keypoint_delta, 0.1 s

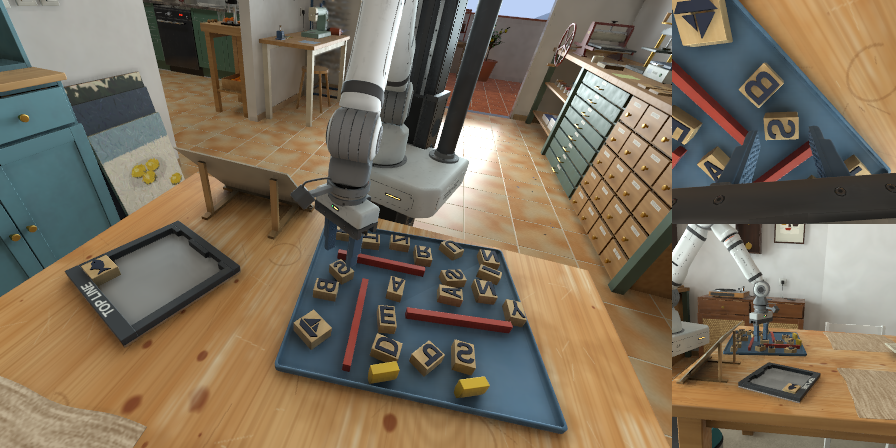R 39 391 447, 0 100 -1, -65 0 76, 50. Base. Camera 460, 5 59 80, 100 -8 0

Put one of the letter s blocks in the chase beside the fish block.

R510511500498501498503501502 B500500500
